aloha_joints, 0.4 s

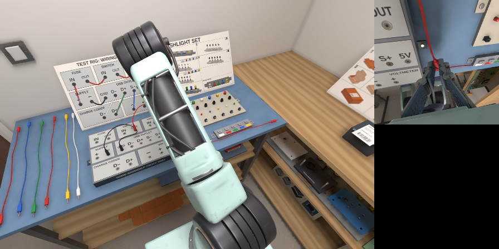R joints -10 55 -24 78 7 75 -24, 497 -90 68, -45 -16 -88, 22 -97 6, 10. Torso joints 370. Base. Camera -8 103 684, 61 -27 -75, -41 -91 0
[-0.176, 0.958, -0.415, 1.365, 0.117, 1.314, -0.414, 0.08, 0.370, 0.000, 0.000, 0.000]

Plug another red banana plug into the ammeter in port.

[-0.274, 0.667, -0.421, 1.736, 0.182, 0.856, -0.341, 0.00, 0.370, 0.000, 0.000, 0.000]
